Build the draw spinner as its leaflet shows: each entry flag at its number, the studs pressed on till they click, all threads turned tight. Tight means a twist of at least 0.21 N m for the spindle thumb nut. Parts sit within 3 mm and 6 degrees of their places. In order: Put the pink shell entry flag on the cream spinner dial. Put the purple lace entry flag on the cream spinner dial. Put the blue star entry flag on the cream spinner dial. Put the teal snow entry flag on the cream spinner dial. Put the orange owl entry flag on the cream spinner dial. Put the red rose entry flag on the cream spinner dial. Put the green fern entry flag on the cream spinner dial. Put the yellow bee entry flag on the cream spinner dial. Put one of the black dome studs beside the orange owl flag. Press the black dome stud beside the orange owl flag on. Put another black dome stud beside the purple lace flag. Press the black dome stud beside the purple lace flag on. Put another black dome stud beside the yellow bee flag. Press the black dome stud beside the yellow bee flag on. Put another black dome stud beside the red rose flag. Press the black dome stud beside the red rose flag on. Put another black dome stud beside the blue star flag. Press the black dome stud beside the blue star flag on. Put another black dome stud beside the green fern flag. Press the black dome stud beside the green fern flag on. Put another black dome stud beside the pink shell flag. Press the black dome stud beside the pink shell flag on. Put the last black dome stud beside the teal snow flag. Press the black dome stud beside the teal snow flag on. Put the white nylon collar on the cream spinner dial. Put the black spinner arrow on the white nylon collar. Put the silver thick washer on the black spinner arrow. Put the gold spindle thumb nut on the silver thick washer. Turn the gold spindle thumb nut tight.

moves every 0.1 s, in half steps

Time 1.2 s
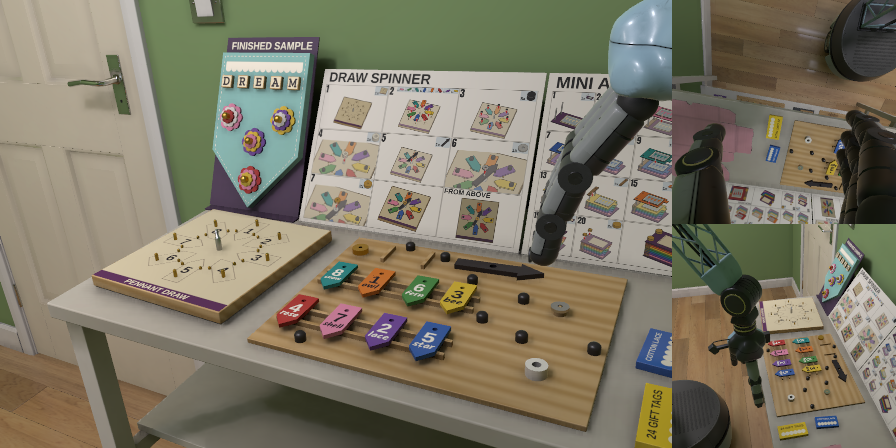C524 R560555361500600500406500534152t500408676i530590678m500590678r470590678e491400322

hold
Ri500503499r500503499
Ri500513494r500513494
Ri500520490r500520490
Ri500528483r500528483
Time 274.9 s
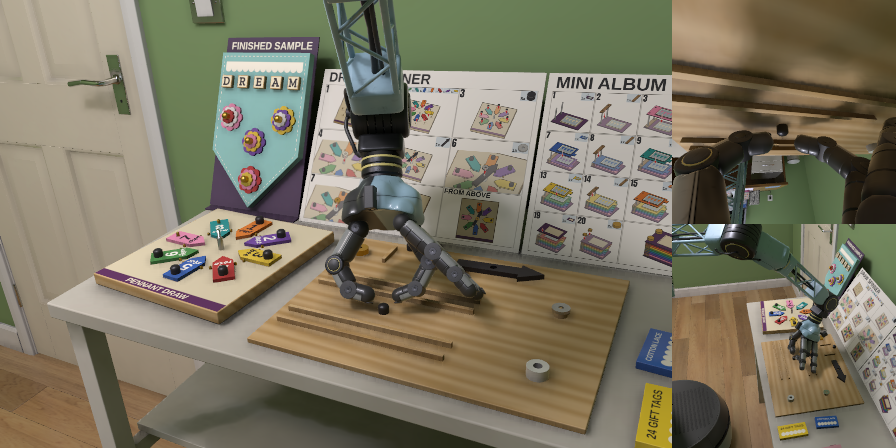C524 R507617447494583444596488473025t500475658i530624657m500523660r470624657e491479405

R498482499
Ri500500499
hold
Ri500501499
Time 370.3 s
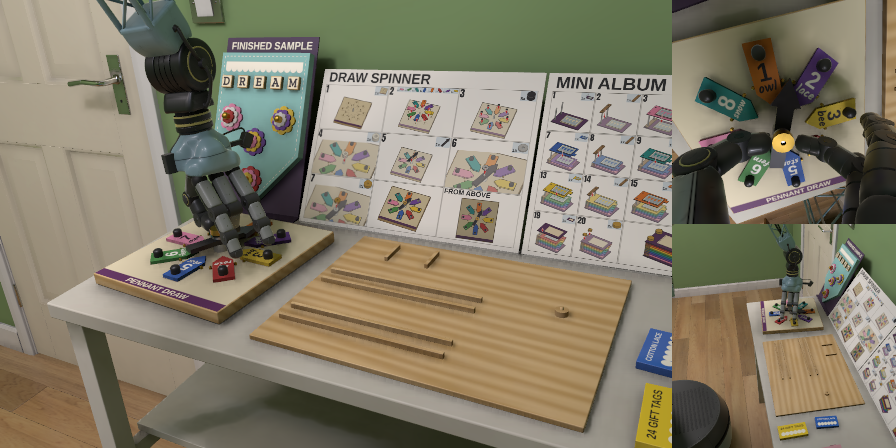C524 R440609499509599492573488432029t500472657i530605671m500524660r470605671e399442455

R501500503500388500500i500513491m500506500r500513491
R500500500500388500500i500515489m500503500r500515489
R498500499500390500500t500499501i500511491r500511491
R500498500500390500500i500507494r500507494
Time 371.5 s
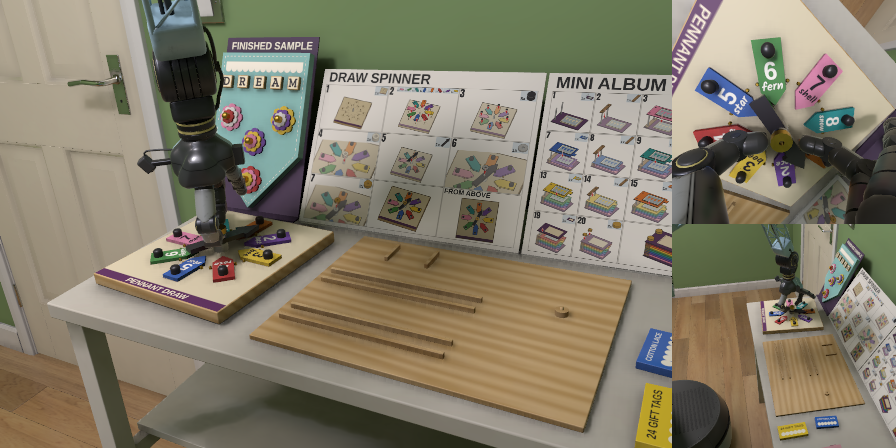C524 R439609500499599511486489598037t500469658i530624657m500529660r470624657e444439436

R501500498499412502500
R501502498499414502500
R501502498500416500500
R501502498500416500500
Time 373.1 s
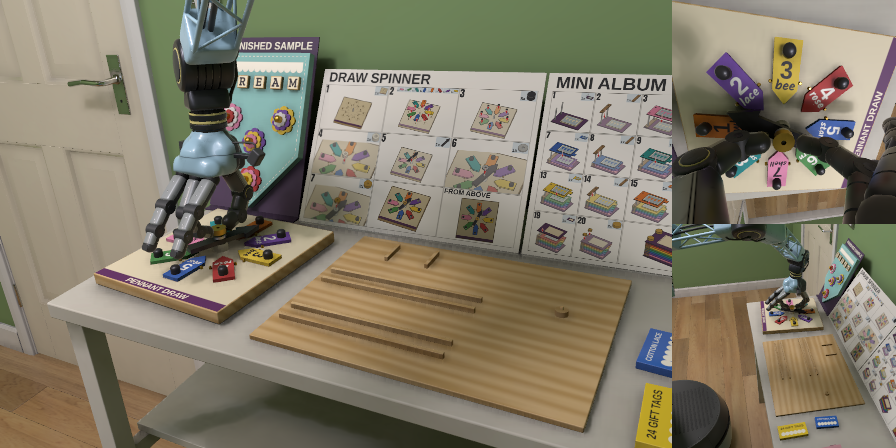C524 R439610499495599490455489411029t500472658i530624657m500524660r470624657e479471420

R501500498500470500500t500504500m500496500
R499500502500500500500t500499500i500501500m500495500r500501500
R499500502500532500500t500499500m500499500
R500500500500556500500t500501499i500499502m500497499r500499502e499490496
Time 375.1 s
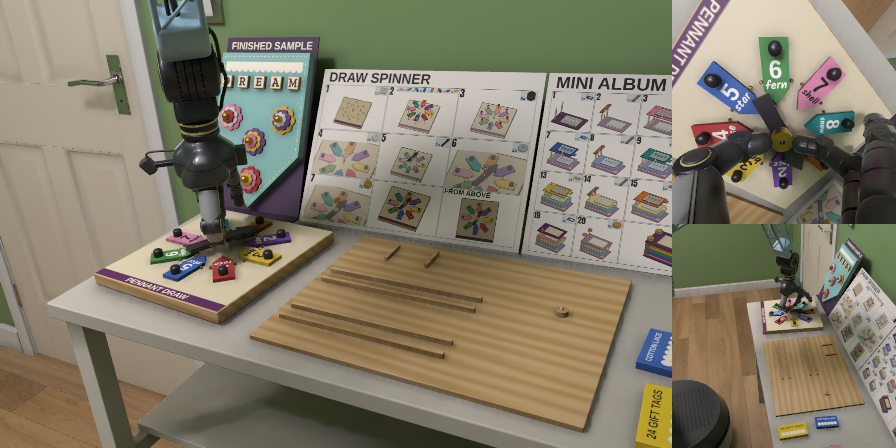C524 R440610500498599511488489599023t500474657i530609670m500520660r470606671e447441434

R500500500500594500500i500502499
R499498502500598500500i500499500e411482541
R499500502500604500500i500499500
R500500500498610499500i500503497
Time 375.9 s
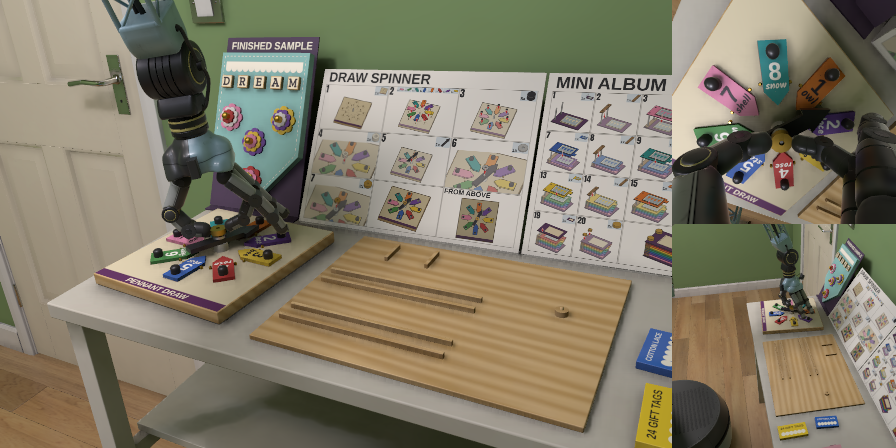C524 R441610500511599501599489499023t500474658i530607671m500519659r470605671e412437449

R498500499498612499500e443518526
R498502499498612499500t500504499m500497500
R499502497499612502500m500496499
R496502499499612502500
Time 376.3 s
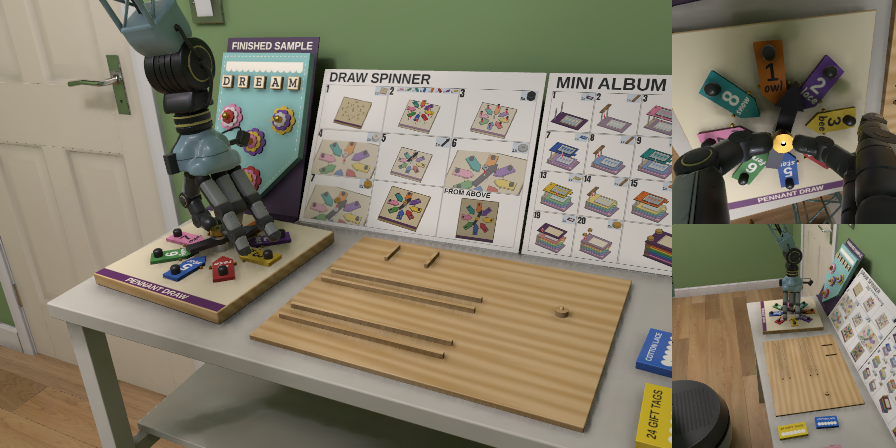C524 R440609499507599492565489425022t500475658i530607671m500520660r470605671e401441454

R499502497499612502500
R498502499500604500500e474520515
R496502499500586500500
R498502499500560500500
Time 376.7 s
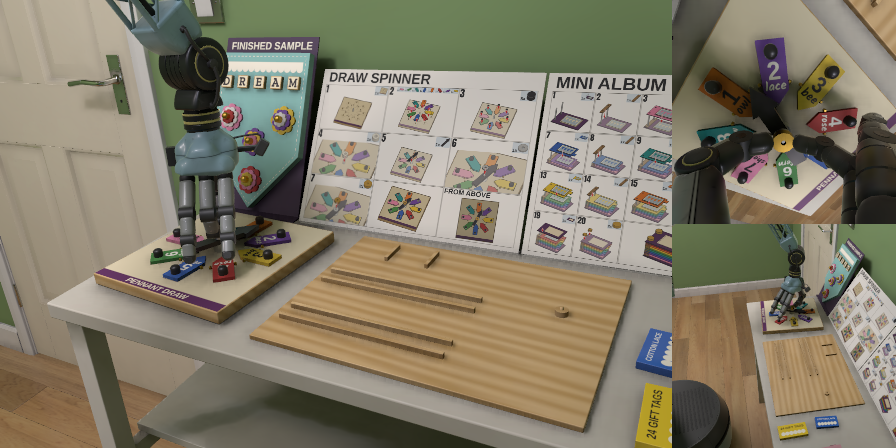C524 R440609499500599489500489401022t500475658i530607671m500521660r470605671e396445457

R497502501500530500500
hold
hold
R498500499500496500500t500501499i500506496m500496499
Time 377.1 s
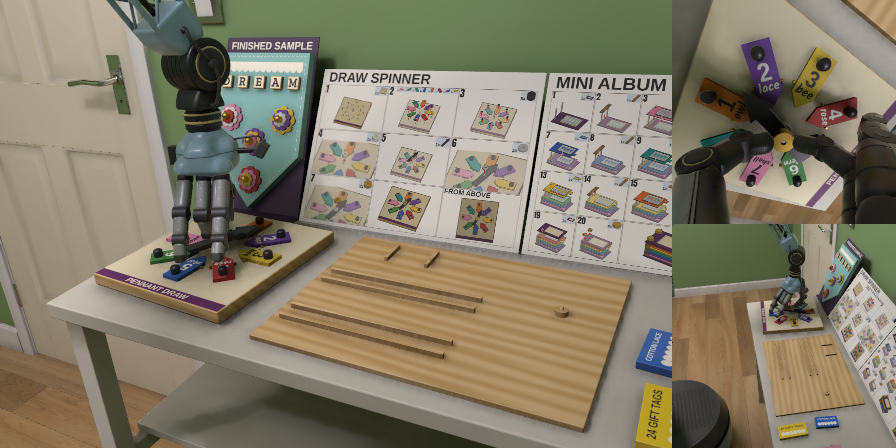C524 R440609499499599489491489401022t500476658i530607671m500521660r470605671e395446458

R498498499500490500500t500501500i500503498m500498500
R499500502498472499500t500499500i500499500m500501500
R500502500498448499500
R500502500500420500500t500499500i500497502
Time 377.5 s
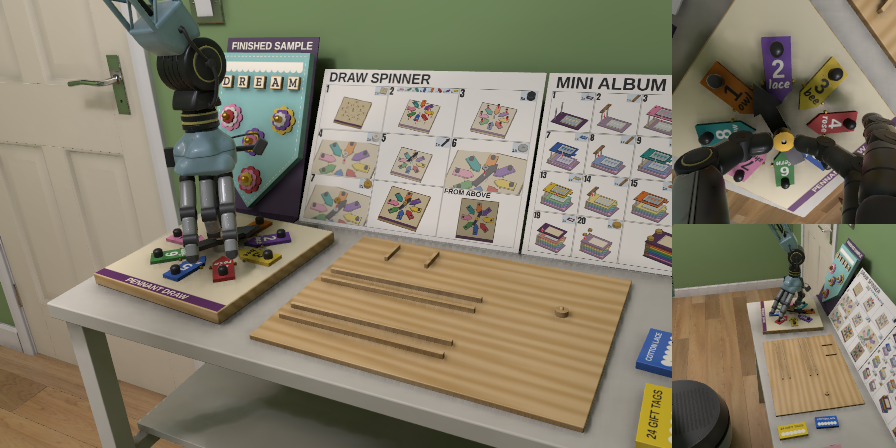C524 R440610499502599489512488401024t500475658i530607670m500522660r470605671e395445457

R502500501500398500500t500498500i500497502m500501500
R502500501500388500500t500497500m500502500e535480484
R500502500500388500500t500493500i500502499m500506499r500504498
R502500501501388498500t500495500i500512492m500507499r500511493
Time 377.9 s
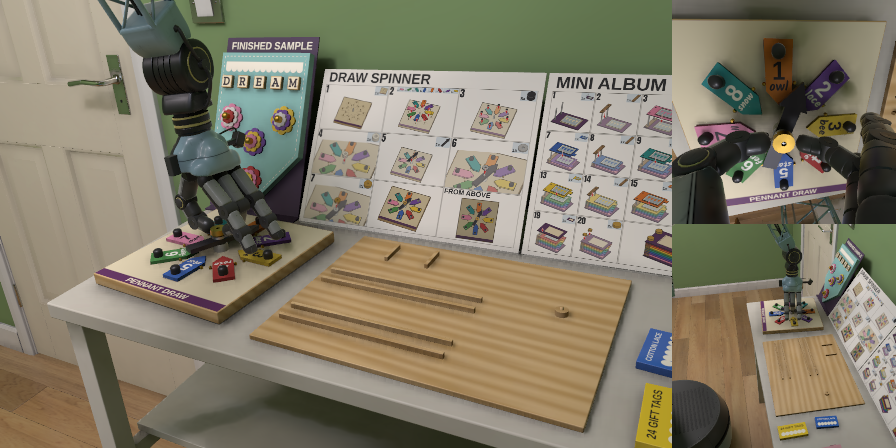C524 R440610499510599494585489449032t500471658i530608671m500526660r470607670e402441454

R502498501501388498500i500513491m500504500r500514491
R499498502500390500500i500508494r500513490e557482474
R500500500500390500500i500506495r500509493
R503500499500388500500i500506494r500504496
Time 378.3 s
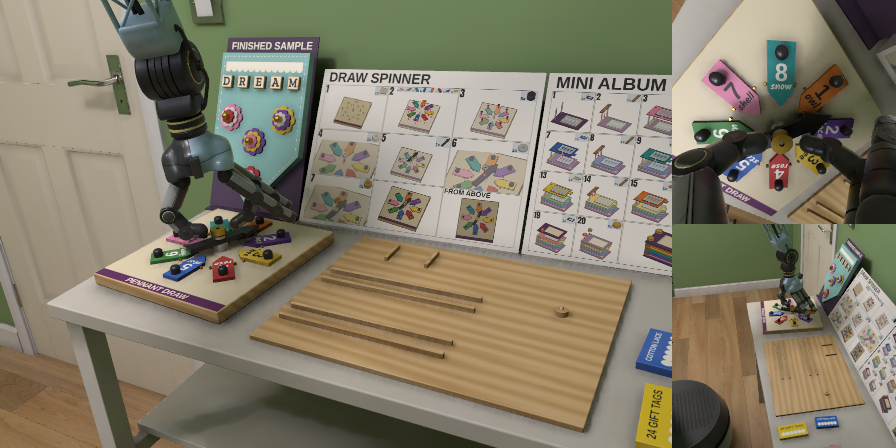C524 R440610500511599503595488530037t500468657i530619662m500529660r470620661e412438449

R501500498500388500500i500506494r500505496
R500500500500390500500r500504496
R500500500499390502500
R500500500499394502500i500502499r500502498e605510454
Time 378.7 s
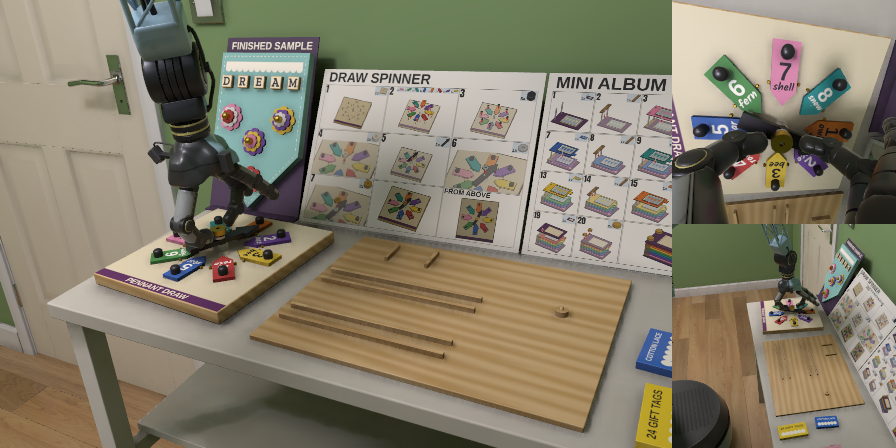C524 R440610500505599510541489591037t500468658i530624657m500529660r470624657e429437442

R503500499500398500500
R501500498500404500500
R500500500499408502500
R502500501499412502500
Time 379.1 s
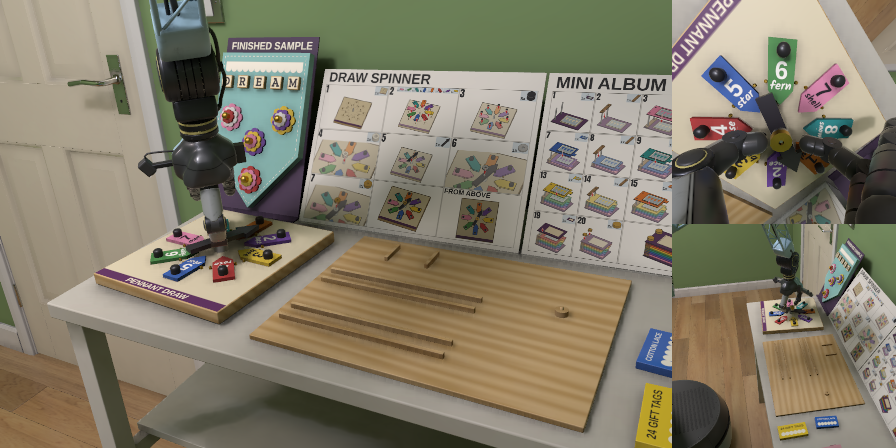C524 R439610500498599511478489597037t500468658i530625657m500529660r470625656e449441433

R503502499499416502500e588544455
R498500499500418500500
R499500497500418500500
R499502497499418502500e566552465
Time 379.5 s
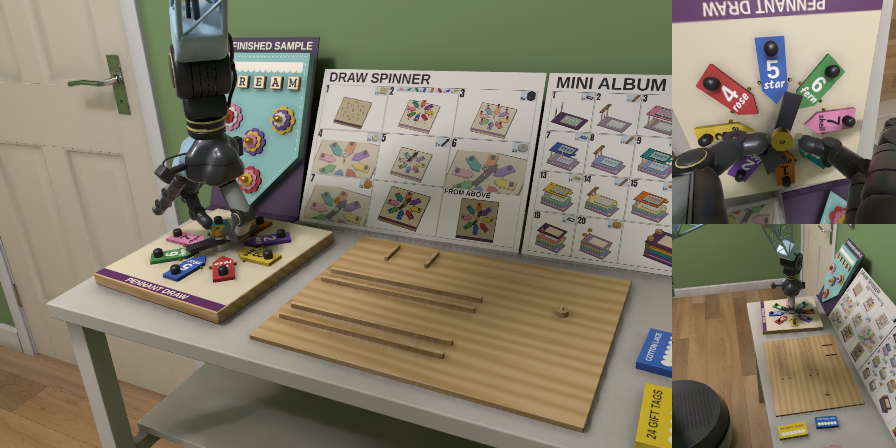C524 R439609500492599507420489559037t500468658i530625657m500529660r470625656e465450425

R501502498499418502500
R503500499500418500500
R498500499500418500500e535544484
R498502499500418500500t500503500m500498500
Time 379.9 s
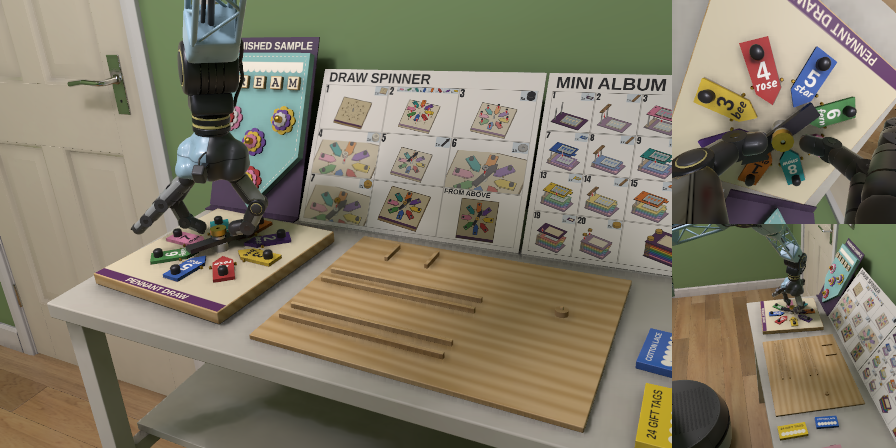C524 R439609500489599500401489501037t500468658i530625657m500529660r470625656e475460420

R500502500500416500500t500501500r500499501
R500500500500414500500m500499500e518536495
R498500499498414499500t500503500m500498500
R501500498499412497500t500501500i500499501m500497499r500498502e510532503
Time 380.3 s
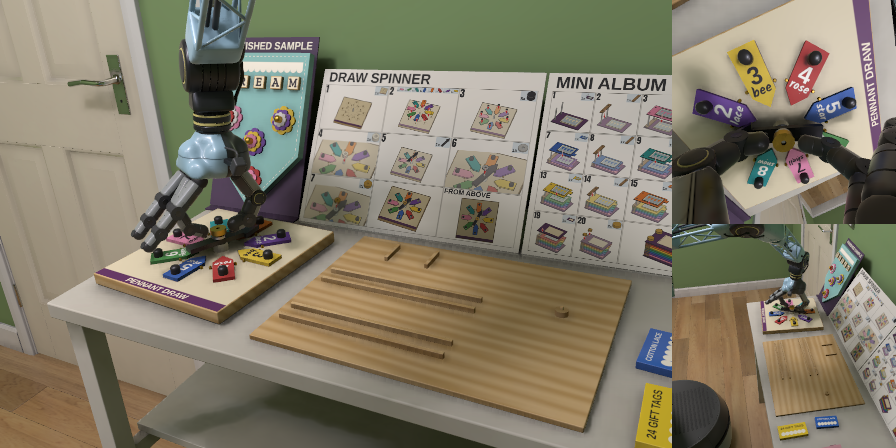C524 R439610499491599493421488440033t500470658i530625657m500527660r470624657e479468419

R500500500501414498500i500499500m500499500r500500499
R500500500500424500500t500503500m500496500r500501499
R501500498500440500500t500504500i500501499m500496500
R500500500500466500500t500504500m500496500
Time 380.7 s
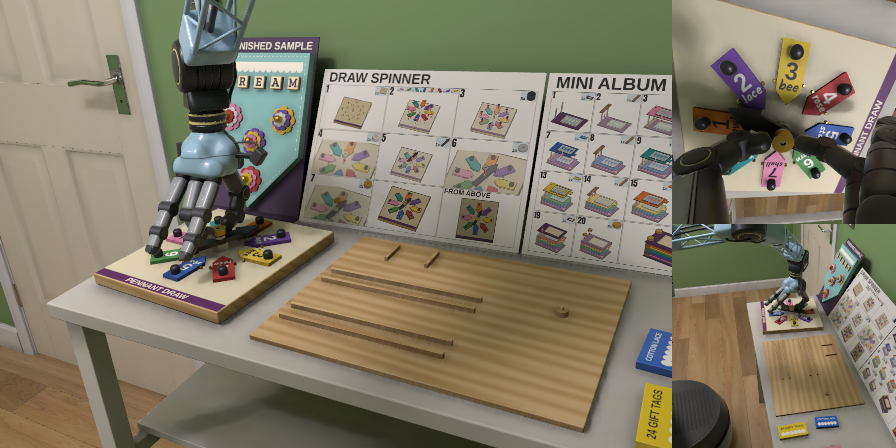C524 R439610499495599490461489409026t500473658i530621661m500523660r470625656e480472420

R500500500500496500500t500504500m500496500
R500500500500530500500t500499500m500499500r500499501e501498498
R500500500500556500500t500501499i500500499m500497499r500496504
R500500500500574500500i500496503m500497498r500493506
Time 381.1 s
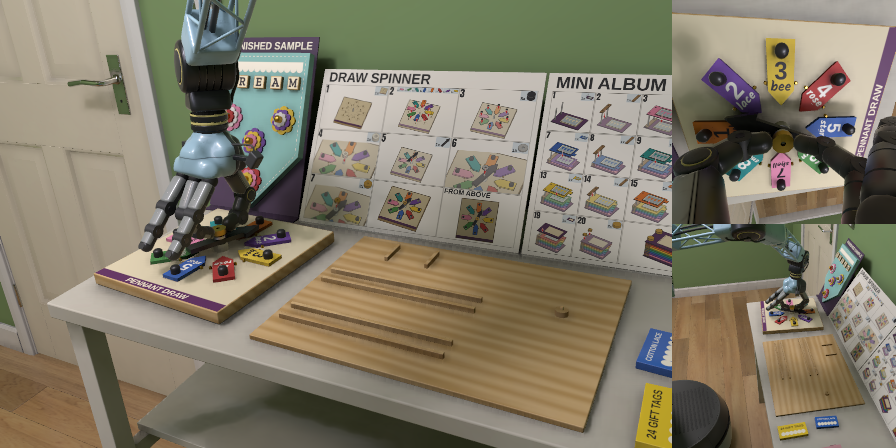C524 R439610499493599491438489423024t500474658i530620661m500521660r470623658e480471419

R499500502500584500500t500502499i500495504m500496499r500493506e494478498
R499500502500588500500t500502499i500497502m500496499r500493505
R499500502500588500500i500499500r500493505e492474498
R499500502502586501500i500501499r500493505
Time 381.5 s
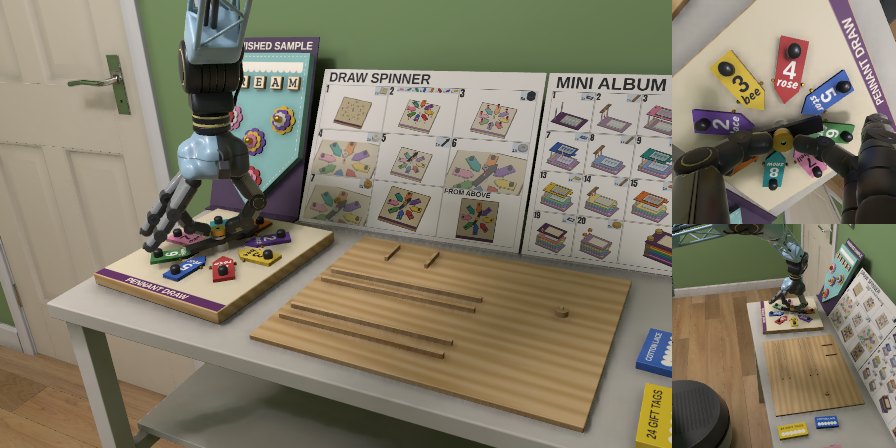C524 R439610499489599497403489477023t500475657i530610669m500521660r470614665e478466419

R500500500501584503500r500492505
R500500500499582502500i500504497
R499500502500582500500r500495503
R501500503500582500500r500497502e465458516
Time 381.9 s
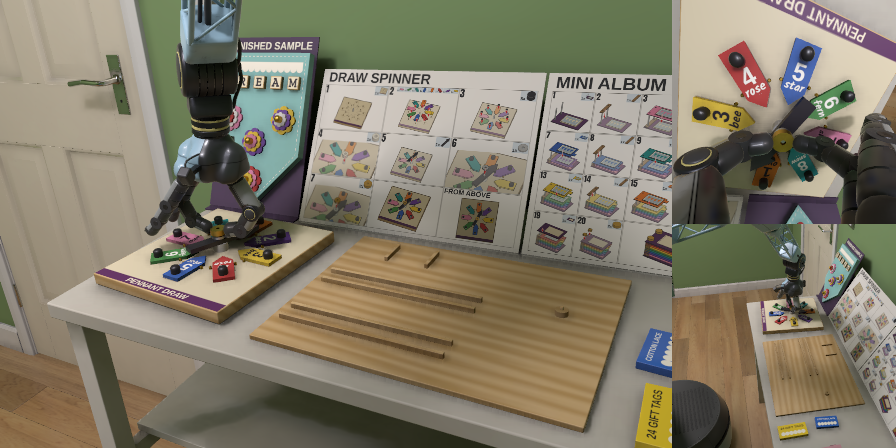C524 R439610500490599505408489538023t500475657i530610669m500521660r470607670e472457421

R500500500500582500500
R500500500500582500500
R499500502500582500500
R500500500500582500500
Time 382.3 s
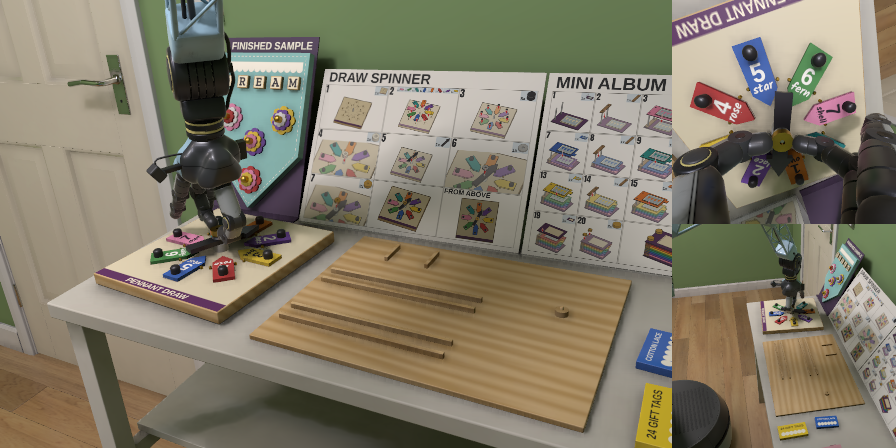C524 R439610500494599510447489584023t500474657i530610669m500520660r470605671e461447427

R502500501500584500500
R500500500500586500500e425466539
R500500500500588500500
R500500500500592500500
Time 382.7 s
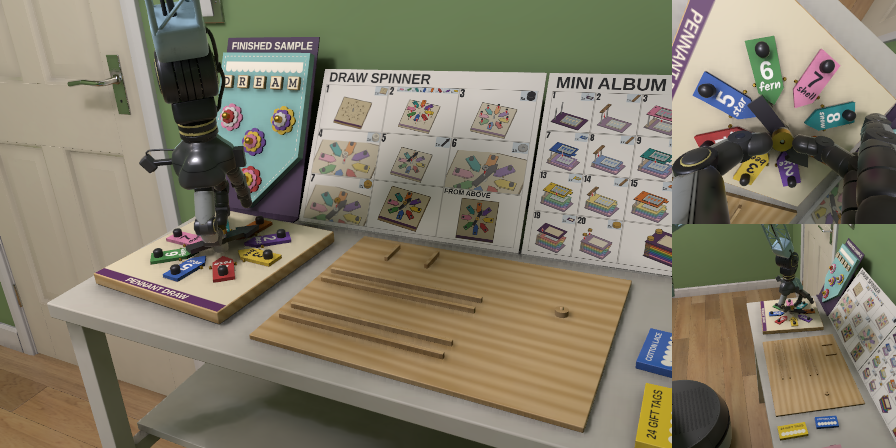C524 R440610500501599511510489599023t500474657i530610669m500520660r470605671e445440435

R499500502500596500500
R499498502500600500500
R499500502500606500500
R499500502500610500500
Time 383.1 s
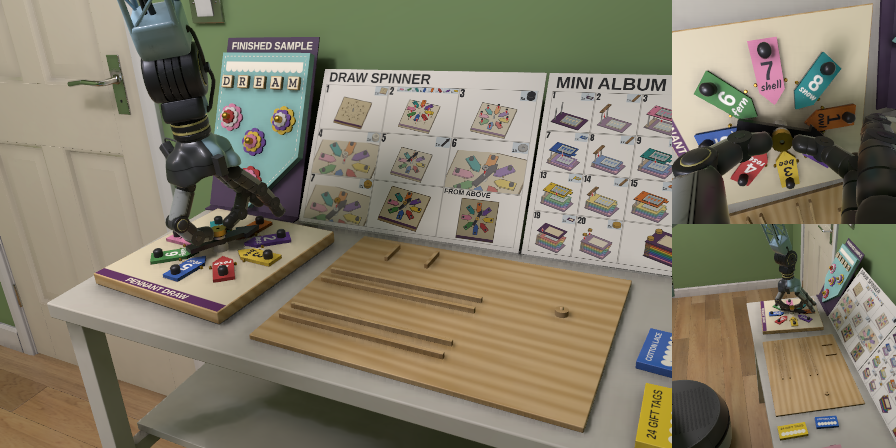C524 R440610500508599508577489563023t500474657i530610669m500520660r470605671e426437444

R499500502498612499500
R499500502498604499500e434508529
R500502500498586499500
R499502497500558500500t500503500m500497499
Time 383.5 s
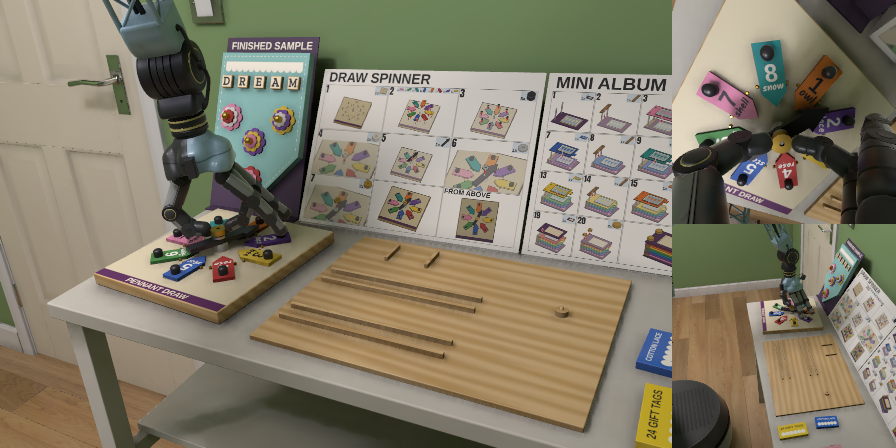C524 R440610500511599500599489498022t500474657i530610669m500519659r470605671e412438450

R499500497500526500500
Rm500497499
Rt500503499
R500502500
